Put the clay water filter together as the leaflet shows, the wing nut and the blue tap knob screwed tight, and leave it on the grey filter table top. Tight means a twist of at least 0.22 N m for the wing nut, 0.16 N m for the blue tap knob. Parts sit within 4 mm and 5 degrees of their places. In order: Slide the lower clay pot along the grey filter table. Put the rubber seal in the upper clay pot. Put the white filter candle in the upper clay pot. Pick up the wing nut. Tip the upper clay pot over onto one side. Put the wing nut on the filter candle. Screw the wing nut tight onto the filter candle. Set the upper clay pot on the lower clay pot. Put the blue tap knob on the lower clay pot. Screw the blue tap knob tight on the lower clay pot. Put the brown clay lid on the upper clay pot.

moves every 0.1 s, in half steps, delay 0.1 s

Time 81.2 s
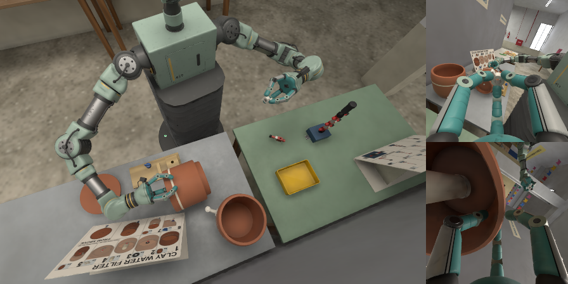C568 R466704285591500540500400500035t500474646i522513646m478513647e374679315 L556651354422499438456430556019t500517646i512492647m481489645e598691449

hold
R500498503
hold
hold
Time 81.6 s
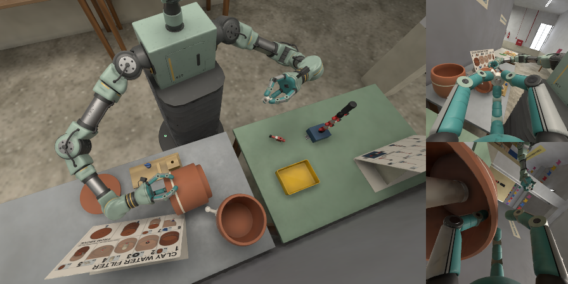C568 R466704285591500540500400500035t500474646i522513646m478513647e374679315 L556651354422499438456430556019t500517646i512492647m481489645e598691449

hold
hold
hold
hold
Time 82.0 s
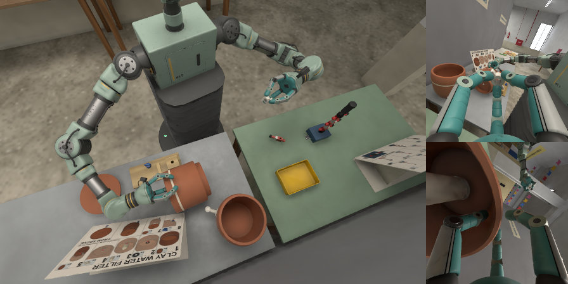C568 R466705285591500540500400500035t500474646i522513646m478513647e374679315 L556651354422499438456430556019t500517646i512492647m481489645e598691450

hold
hold
hold
hold
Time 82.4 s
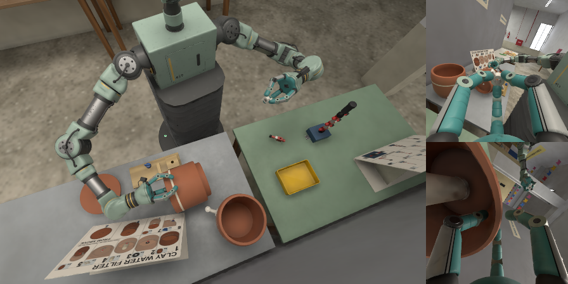C568 R466705285591500540500400500035t500474646i522513646m478513647e374679315 L556651354422499438456430556019t500517646i512492647m481489645e598691450

hold
hold
hold
hold
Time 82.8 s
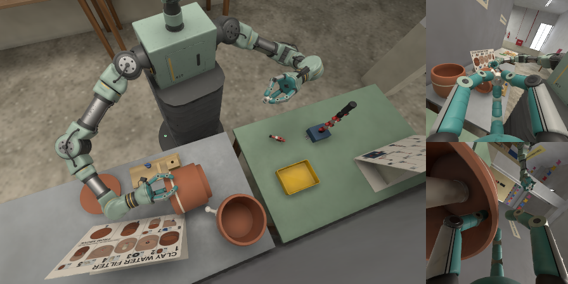C568 R466705285591500540500400500035t500474646i522513646m478513647e374679315 L556651354422499438456430556019t500517646i512492647m481489645e598691450

hold
hold
hold
hold
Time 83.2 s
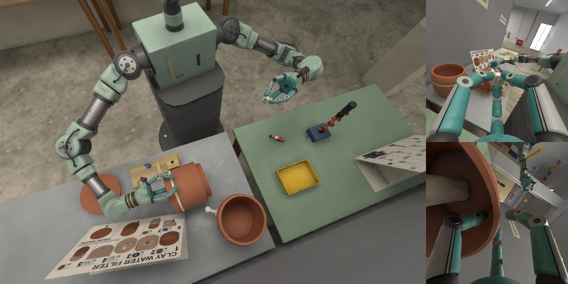C568 R466705285591500540500400500035t500474646i522513646m478513647e374679315 L556651354422499438456430556019t500517646i512492647m481489645e598691449

hold
hold
hold
hold
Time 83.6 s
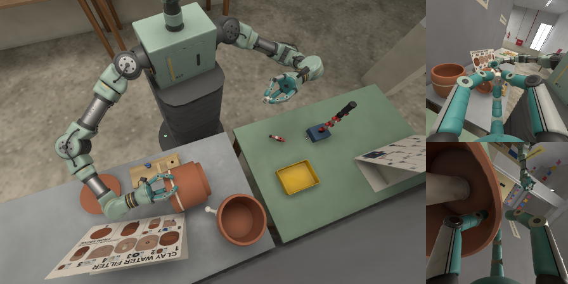C568 R466705285591500540500400500035t500474646i522513646m478513647e374679315 L556651354422499438456430556019t500517646i512492647m481489645e598691449

hold
hold
hold
hold
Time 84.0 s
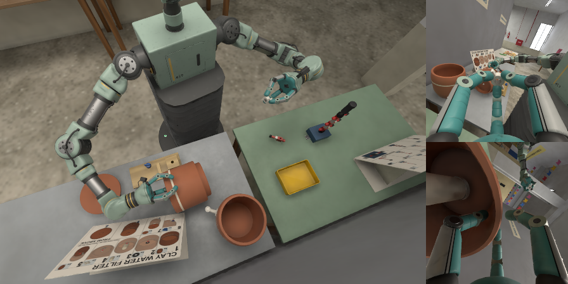C568 R466705285591500540500400500035t500474646i522513646m478513647e374679315 L556651354422499438456430556019t500517646i512492647m481489645e598691449

hold
hold
hold
R481496495t500494500i506504500m494503500
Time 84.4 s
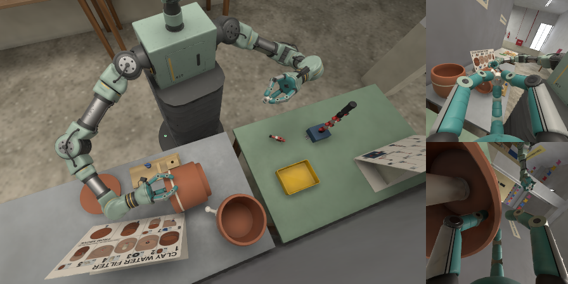C568 R466705285591500540500400500035t500474646i522513646m478513647e374679315 L556651354422499438456430556019t500517646i512492647m481489645e598691449

R462496487t500493500i507504500m494504500
R437496475
R429498472501500502500m497502500 L501496504502500503500
R436502474509500505500t500491500i509505500m491505500 L507486512515504513500
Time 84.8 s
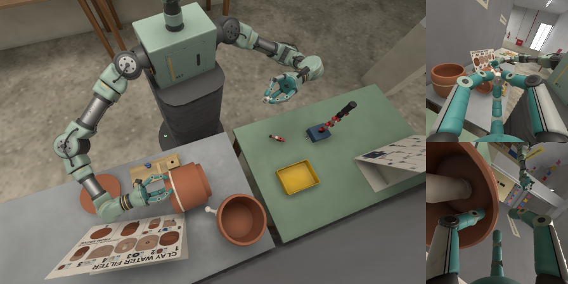C568 R459704282591500540500400500049t500467646i528516646m472516647e373678315 L556651354422499438456430556019t500517646i512492647m481489645e598691449

R453508479520500512500t500489500i510506500m490506500 L510480515534506527500
R470518485532500521500 L490500500554510539500
R480524488539500523500 L461534477565512548500
R487530490540502525500 L439570451569512550500t501491496i488507493m511508494
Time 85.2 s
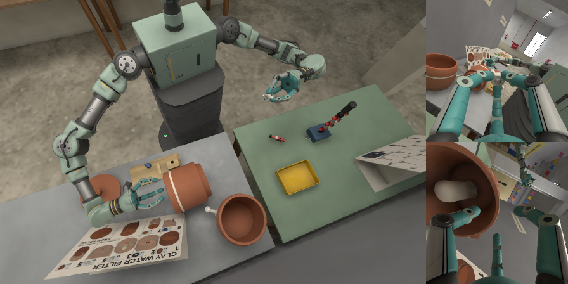C568 R451707278591502540508401488070t500457646i537522646m463522647e373677315 L556650355420499441470414541019t500517646i512492647m481489645e600688450

R491532492539502523500 L431588437568512548500t501490495i486508492m513509493
R495532494536502523500 L430598430565510543500t501489495i485509491m514509492
R496530495534502521500 L434602429561510539500t501488494i484509491m515509492
R498528497532502521500 L440604427558510536500t501488494
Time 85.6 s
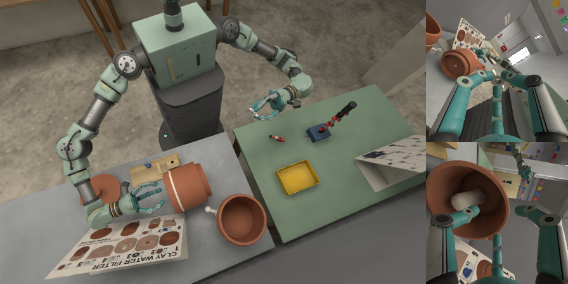C568 R450713276591505540521408466072t500456646i538522646m462522647e375678313 L545665344416499446498400505019t500517646i512492647m481490645e598693442

R498528497530504519500 L445606426556510532500t501488494
R500528497529504518500 L448606427556508530500
R500530497529504518500 L449608425556508530500
R502530499529504518500 L452608426555508528500
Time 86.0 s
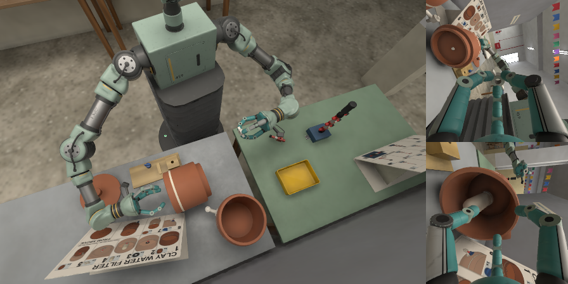C568 R449718275591508540529419449072t500456646i538522646m462522647e378680312 L535683332413499451517406471019t500517646i512492647m482490645e593701430

R503530500528502516500 L454608425552508528500
R506530501526502517500 L456608425551508526500t501489495i486508492m513508493
R507528502525504516500e526508487 L455606423550506525500t501488495i484509491m515509493
R508528504525504516500 L452606426549506523500m515509492
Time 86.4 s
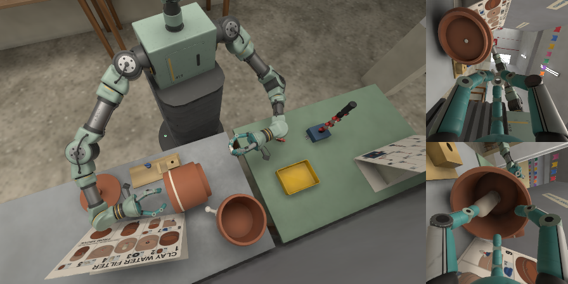C568 R450724275591511540536432436072t500456646i538522646m462522647e381682311 L528702319410499456529423443019t500517646i512492647m482490645e585707417

R508528504524504514500 L446602428547506521500t501488494
R511528504521504514500 L437596433542506518500t501488494
R513526507518504514500 L431586437538506516500
R513520507515502509500 L436566451529504511500
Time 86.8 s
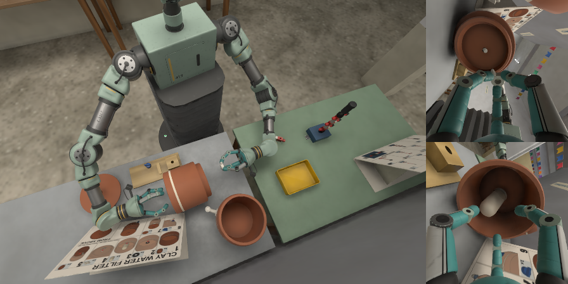C568 R451729275591513539539444427072t500456646i538522646m462522647e384683310 L518720306409499459535445424019t500516646i512492647m482490645e574711402

R511512507511502507500 L450544465521502507500
R507504505 L472524484
Lt501492496i489506494m510506495
Lt501492496
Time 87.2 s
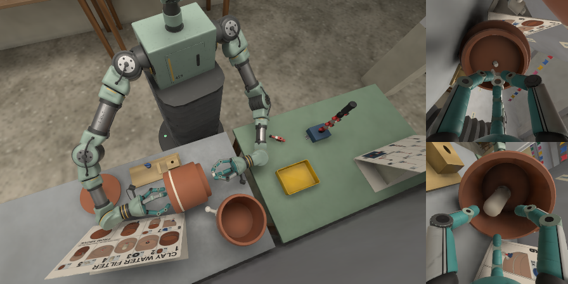C568 R453732275591514539541451423072t500456646i538522646m462522647e386684310 L510728300408500461536456418019t500516646i512492647m482490645e565712393

R501496504 L500498503t501492496
Lt501492496
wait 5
R502494506 L504496505
L505496506
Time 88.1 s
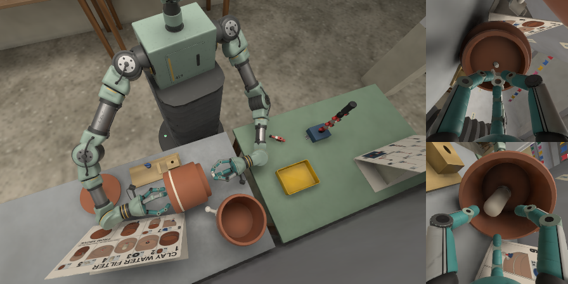C568 R453732275591514539541451423072t500456646i538522646m462522647e386684310 L510728300408500460536456418019t500517646i512492647m481490645e565712393

hold
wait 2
L501496502
hold
R502498503
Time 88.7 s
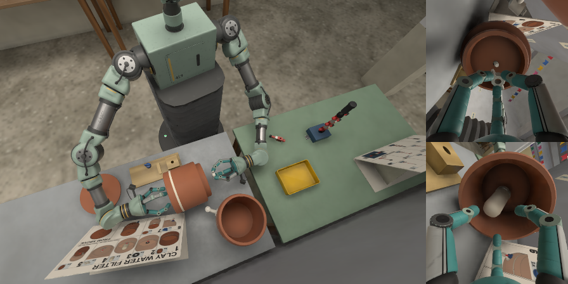C568 R453732275591514539541451423072t500456646i538522646m462522647e385684310 L510728300408500460536456418019t500517646i512492647m481490645e565712393

R509510505
R519520511
R535526518502500496500
R548522526504500492500
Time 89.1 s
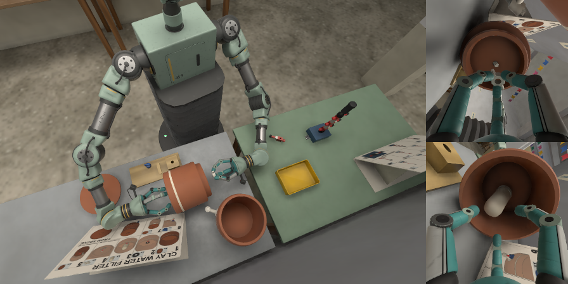C568 R454734276591514539541451423072t500456646i538522646m462522647e387685310 L511728300408500460536456418019t500517646i512492647m481490645e565712393

R561514529506500488500
R569504533506500485500
R570500534506500485500
R570496534506500485500t500504500i497498500m504498500
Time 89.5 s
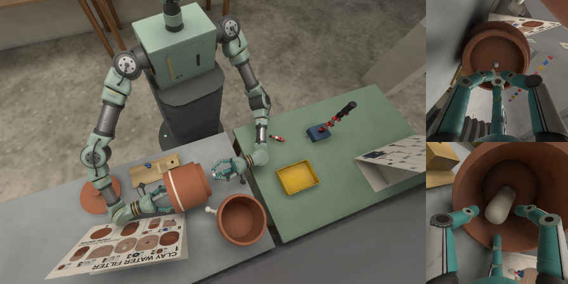C568 R463737280592508540538450422072t500456646i538522646m462522647e391690311 L511728300408500460536456418019t500517646i512492647m481490645e565712393

R559498530t500505501i496497501m504497500
R551500526t500505500m504496500
R537502522t500505500i496498500m504496500
R521502514500500497500t500506500i495497500m504496500
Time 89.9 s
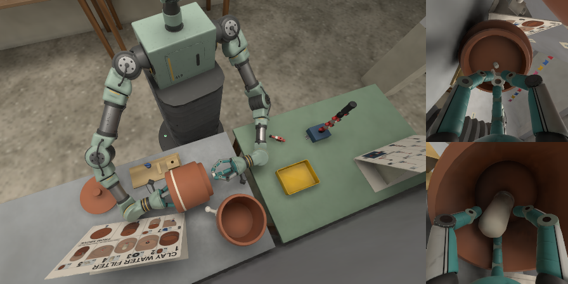C568 R473736284592501539535450421062t500462647i535520647m468520647e393693311 L510728300408500460535456418019t500517646i512492647m481490645e565712393

Rt500505500i495497500m504496500
Rt500505500i496497500m504497500
Rt500501500i495497500m500499500
Rt500504499i495497499m505497499
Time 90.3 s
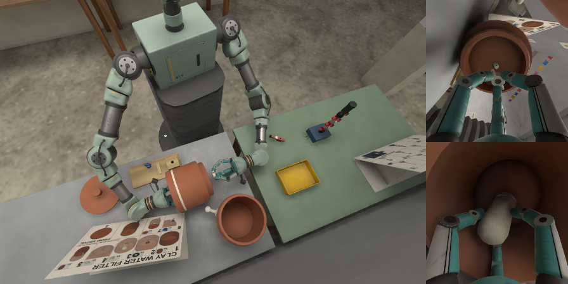C568 R475736285592500540535450421052t500467647i531518647m472517647e394694312 L511728300408500460536456418019t500517646i512492647m481490645e565712393

Rt500508497i491495497m510494496
Rt500511496i487493495m514491494
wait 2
R500488503t500515495i482490493m518489492
R499476506t500517494i479488491m521487490
R499466506t500518494m522487490
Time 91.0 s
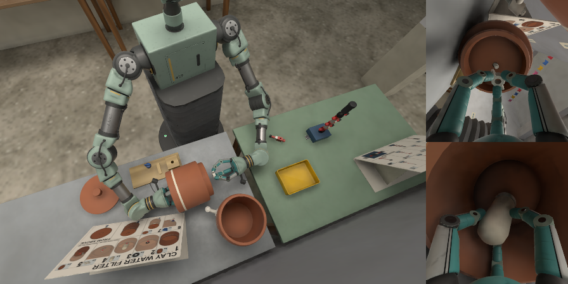C568 R475736285592500540534450421048t500468646i529517646m473516646e394694312 L511728300408500460536456418019t500517646i512492647m481490645e565712393

R501460504i479488491
R502458506t500518493
R504458505
R509468508i483488492
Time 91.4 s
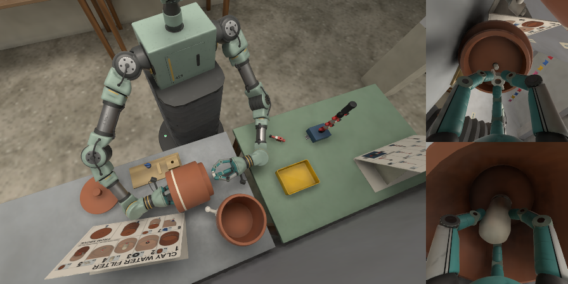C568 R475732285592501539534450421046t500468646i526516646m474516646e390691311 L510728300408500460536456418019t500517646i512492647m481490645e565712393

R512478509496500495500
R512488509469500483500t500517494m520486491
R512492509438498470500
R508492507414498461500
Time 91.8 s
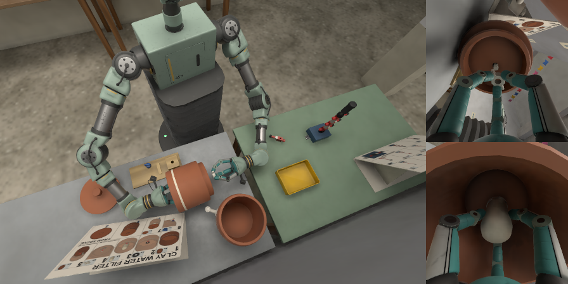C568 R476728286592501539533446423045t500469646i526516646m474516646e387689311 L510728300408500460536456418019t500517646i512492647m481490645e565712393

R505494506403500457500
R505494506401500455500
R505494506400500454500
R505494506400498454500
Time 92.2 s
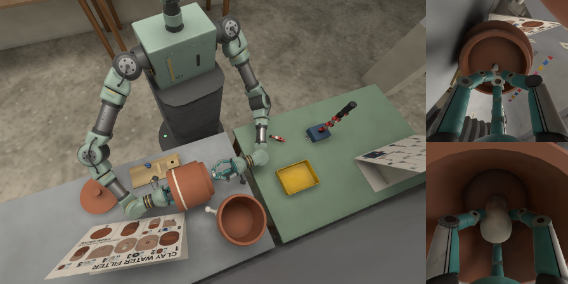C568 R476728286592501539518409462045t500468646i526516646m474515646e387691313 L511728300408500460536456418019t500517646i512492647m481490645e565712393

R505494506405498457500i484487492m519486491
R505494506433498469500
hold
R505494506488500491500
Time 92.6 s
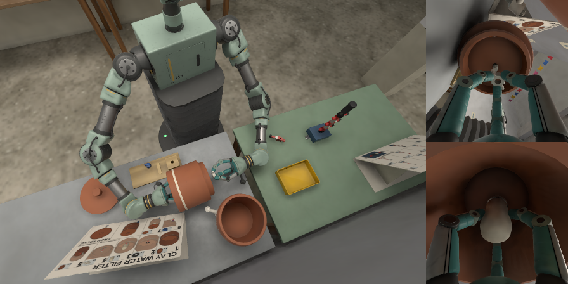C568 R476728286592501539495401514045t500468646i526515646m474515646e387694315 L510728300408500460536456418019t500517646i512492647m481490645e565712393

hold
hold
hold
R505494506499498498500i484488492m518485491 L489502499500504500500
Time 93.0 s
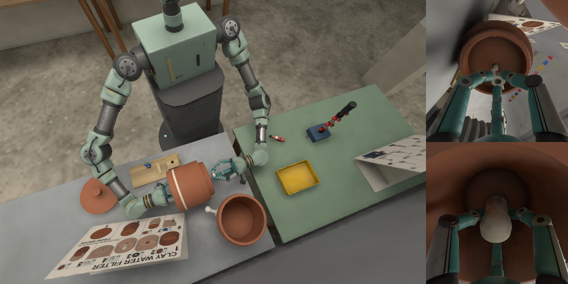C568 R476728286592501539493402519045t500468646i526515646m475515646e387694315 L510728300408500460536456418019t500517646i512492647m481490645e565712393

L477508493500506500500
L467508487
L467504487500504500500
L478500492
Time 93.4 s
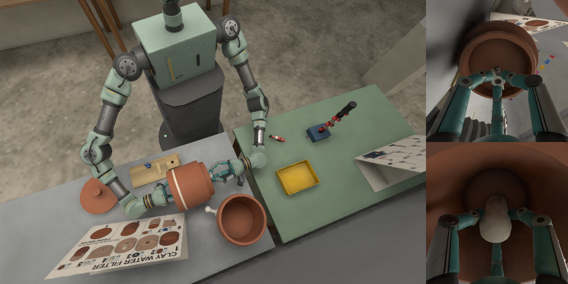C568 R476728286592501539493402520046t500467646i526515646m474514646e387694315 L507729298407500463533456417019t500517646i512492647m481490645e563712390

L489498499
hold
hold
Ri485488493m517485492 L497496502
L493496501
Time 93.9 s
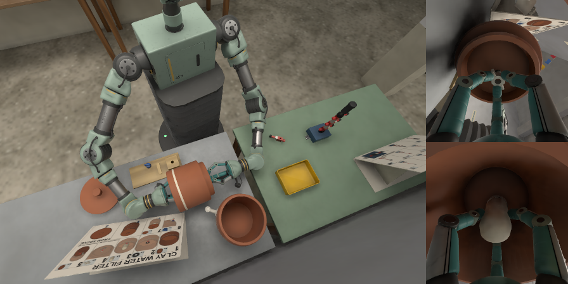C568 R476728286592501539493402520046t500467646i526515646m474514646e387694315 L505730297407500463533456416019t500517646i512492647m481490645e561712388

L488496497
L486496498
L485496497
L485496497t501492497m510507495
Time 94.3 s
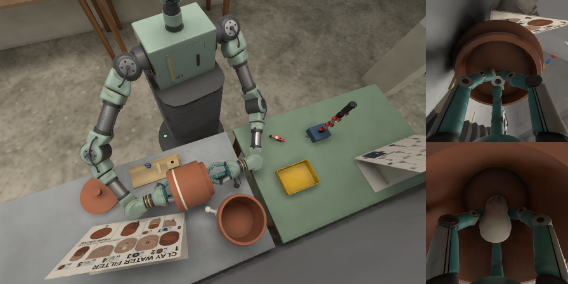C568 R476728286592501539493402520046t500467646i526514646m474514646e387694315 L503730297407500463533456416019t500517646i512492647m481490645e560712387

Lt501492497
Lt501492497
Lt501491496i489507494m512507494
Ri486488493 Lt501490496i487507493m514508494
Lt501489495i485508492m515509493
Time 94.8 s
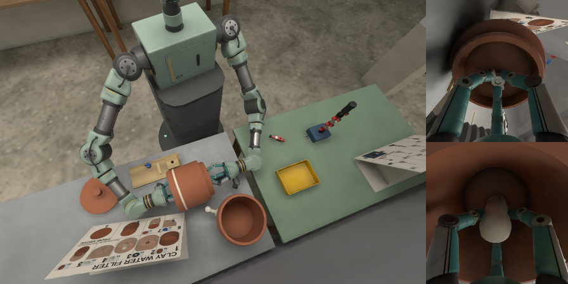C568 R476728286592501539493402520046t500467646i526514646m474514646e387694315 L501730296407500463533456416019t500516646i511492647m481490645e559712386

Lt501488495i485509491m516509492
R505496506523498507500t499521492i484487492m519484490 L500496503482500494500t501484491i479512486m522513487
R505496506563498525500t499522492 L498496501451500480500t501483491i478513485m523513486
R505496506602498542500m519483490 L500494500423500466500t501483491
R503496508622500552500m518483490 L500494500407500459500t501488495i485510491m518509491
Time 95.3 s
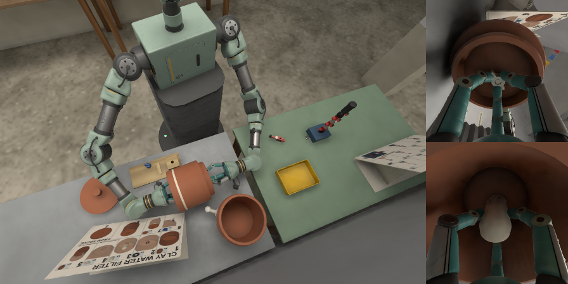C568 R476728286592501539500400501045t500467646i527513646m475514646e387694315 L501729296407500463530442424018t500516646i510492646m481490645e558712386

R503496508629500554500 L501492502401500458500t501487494i484511490m520510490
R503494508632500554500 L500492503400500457500t501488495i485510491m518509491
R505494506632500554500e515480480 L500492503400500457500t501486493i483511489m520510489
R505494506632498554500e518478481 L500492503400500457500t501487494i485510491m518509491
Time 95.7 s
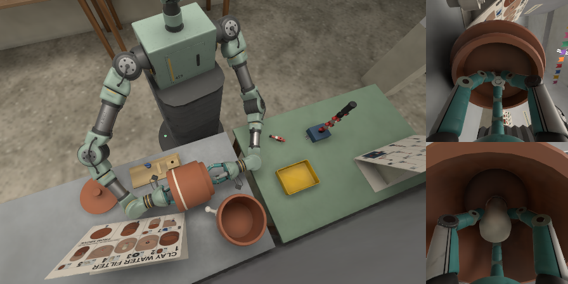C568 R476728286592501539528430435045t500467646i527513646m475514646e387691313 L501729296407502462511406468018t500516646i511492646m481490645e558713387

R504494505632500554500e520478477 L500492503400500457500t501488494m518508491
R504492505632500554500 L498492504400500457500t501488494
R504492505632500554500 L499492506400500457500t501488494
R505492503632500554500 L499492506400500457500t501488494m517509491
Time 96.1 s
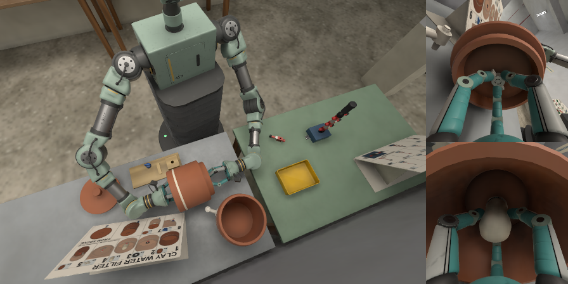C568 R476728286592501540539504408045t500467646i527513646m475514646e388686310 L501728296408503461486404526018t500516646i511492647m481490645e558714388

R505492503609500544500 L499492506417500466500
R505492503569500527500i485488493m518482490 L501494504447500478500
hold
hold
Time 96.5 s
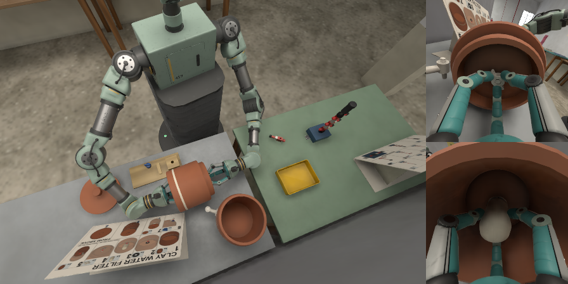C568 R476728286592501540531561427045t500467646i527514646m475514646e390683308 L501728296409503460470428563018t500516646i511492647m481489645e557715390

L501496504
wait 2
L504496505
L508496507
hold
Lt501487493i482511488m520511489
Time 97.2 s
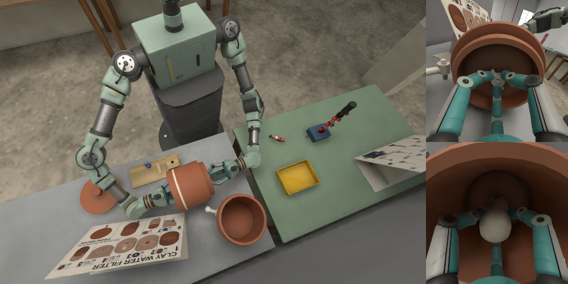C568 R476728286592501540531562428045t500467646i527514646m475514646e390683308 L501728296409503460470429564018t500516646i511492647m481489645e557716390

Rt499522492i486488493m518481490 Lt501485492i480513486m522512487
Lt501483491i478514484m524513485
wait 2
Lt500491496i488507493m513507494
Lt500501500i500500501m501500500
L505496506t500502500i501499500m499499500
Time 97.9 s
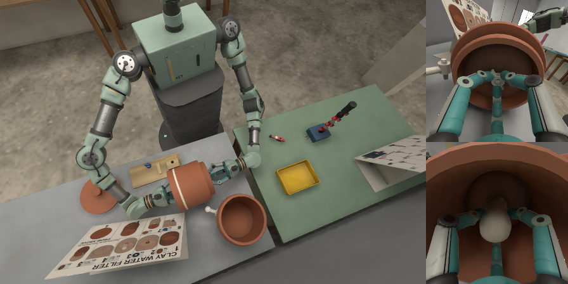C568 R477728286592500540531562428045t500467646i527514646m474514646e390683308 L502728296409503460470429564018t500516646i511492647m481489645e557716390

Rt499522492i487487494m518481490 Lt500503500i502499500m498499500
Lt500503500i503499499m497499499
Lt500507500i510496499m494497500
L500496503t500507500i513495499
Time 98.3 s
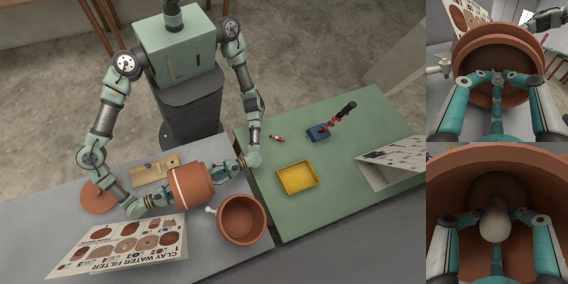C568 R477728286592500540531562428046t500467646i527514646m474514646e390683307 L502728296409503460470429564024t500519646i513490647m479488646e558715390

Li509497500m497498501
Lt500503500m501500500
Lm503501500
Lm503501500
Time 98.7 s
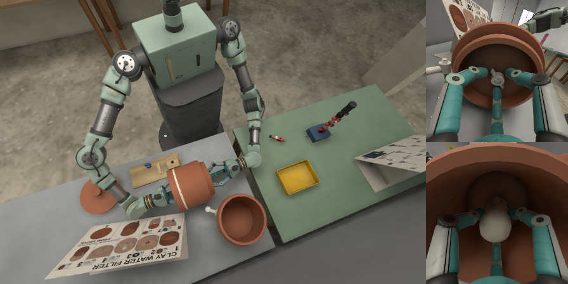C568 R476728286592500540531562428046t500467646i527514646m474513646e390683308 L502728296409503460470429564039t500526646i524486647m475485646e558715390

Lt500501501
L504496505
L508496507
Rt499522491i488487493 L513498510500500503500
L514502515498502504500
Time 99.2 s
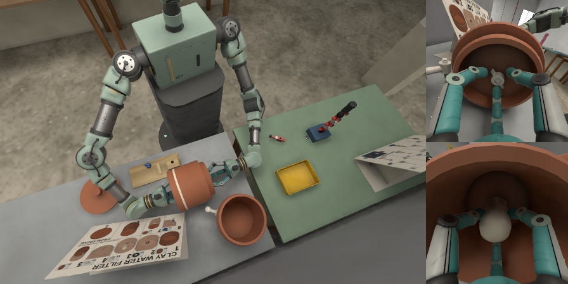C568 R476728286592500540531562428046t500467646i527514646m474513646e390683308 L503728296409503460470429564039t500527647i524486647m477486646e558715391

R502494503479502489500 L512504516520502515500
R502494503437502471500 L509504511559502530500
R501494504399500455500 L503500508599500545500
R501494504376500445500 L501496504620500553500
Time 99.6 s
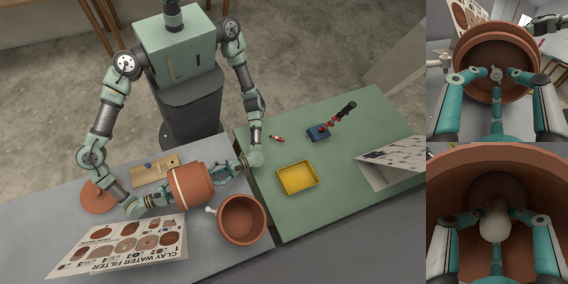C568 R477728286592501540534552421046t500467646i526514646m474513646e389684308 L505729298408500461476421556039t500527647i524486647m477486646e559716391

R501494504370500442500 L500496503627500555500
R501496504370500442500 L500496503627500555500
R501496504370500442500 L500496503627500555500
R501496504370498442500t499523491i489487493m518483490 L501496504627500555500e502494493
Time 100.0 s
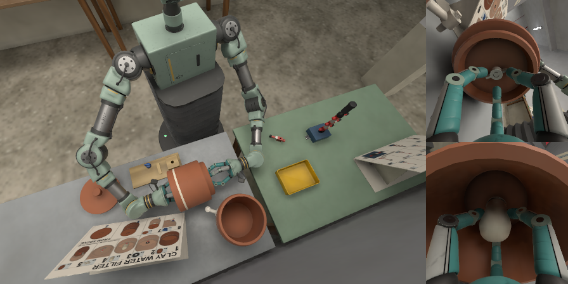C568 R477728286592501539538475411046t500466646i527513646m474513646e388688310 L505729298408500461505401489039t500527647i524486647m477486646e560714391

R501494504368498441500 L501496504628500557500
R501494504368500441500 L501496504630500556500
R501496504391500451500 L493498501607500546500t500494500i496503500m503502501
R501496504433500469500 L482496494565500528500
